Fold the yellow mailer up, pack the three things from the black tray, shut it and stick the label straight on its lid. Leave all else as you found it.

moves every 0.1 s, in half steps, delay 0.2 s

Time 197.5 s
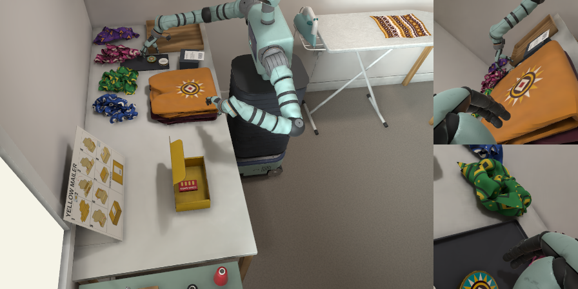C554 R412831650500600500413500451073t513496605i518582606m503582605e495794698 L506802517483597520561526425060t513497604i518425606m503424605e595785479

hold
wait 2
R503516503
R505536504
R505542504
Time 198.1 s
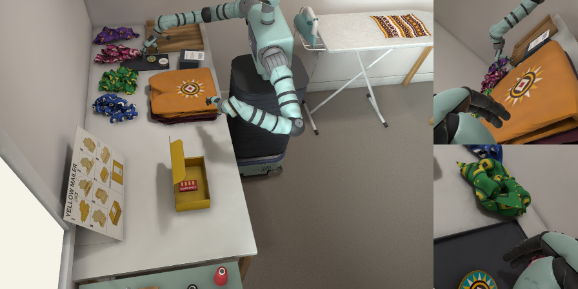C554 R412832650500600500413500451073t513496605i518582606m503582605e496794698 L506802517483597520561526425060t513497604i518425606m503424605e595785479

R503538503
R503524503
hold
hold
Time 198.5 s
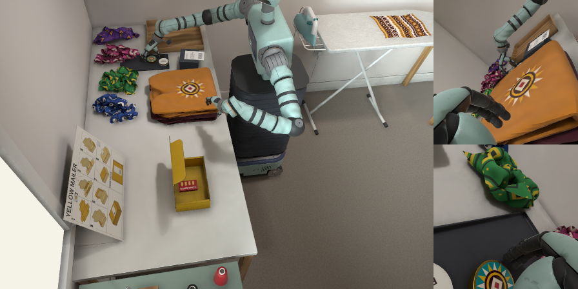C554 R412841651500600500413500451073t513496605i518582606m503582605e497798697 L506802517483597520561526425060t513497604i518425606m503424605e595785479

hold
Rt500505500i500496500m500494500
Rt500510500i500490500m500489500
Rt500511500i500490500m500488500
Rt500510499i500490499m500495500
